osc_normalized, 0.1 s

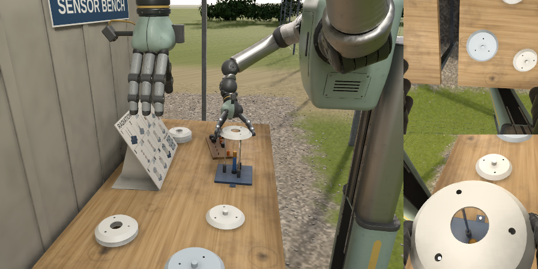R 329 -245 190, -21 77 -61, 96 27 1, 119, tips 0 -70 146, 23 78 145, 0 67 147, -23 79 145. L 448 352 496, 0 0 -100, 0 -100 0, 126, tips 0 76 145, 23 -74 147, 0 -74 147, -23 -74 147. Base. Camera 263 936 660, 16 -91 -38, -99 -17 0

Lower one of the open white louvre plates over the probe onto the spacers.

[-0.004, 0.000, -0.019, 0.000, 0.000, 0.000, -0.65, 0.000, 0.000, 0.000, 0.000, 0.000, 0.000, 0.000, 0.000, 0.000, 0.000, 0.000, 0.000, 0.000, 0.000, 0.000, 0.000, 0.000, 0.000, -1.00, 0.000, 0.000, 0.000, 0.000, 0.000, 0.000, 0.000, 0.000, 0.000, 0.000, 0.000, 0.000, 0.000, 0.000, 0.000]
